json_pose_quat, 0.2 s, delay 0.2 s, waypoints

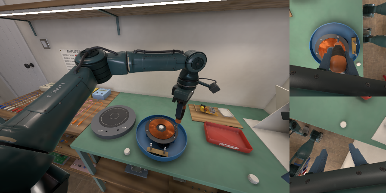R 367 -310 175, 0 -1 -100, 64 -77 0, 56. L 467 5 217, 0 1 -100, -96 29 0, 29. Base. Camera 114 32 487, 80 30 -51, 35 -94 0
{"right": {"position": [0.367, -0.310, 0.175], "rotation": [0.003, 0.941, 0.338, -0.003], "gripper": 0.056}, "left": {"position": [0.467, 0.005, 0.217], "rotation": [0.002, -0.598, 0.802, 0.002], "gripper": 0.029}, "base": [0.000, 0.000, 0.000]}

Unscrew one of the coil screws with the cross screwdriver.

{"right": {"position": [0.367, -0.309, 0.176], "rotation": [0.002, 0.940, 0.341, -0.001]}, "left": {"position": [0.468, 0.004, 0.217], "rotation": [0.000, -0.158, 0.988, 0.003], "gripper": 0.000}}
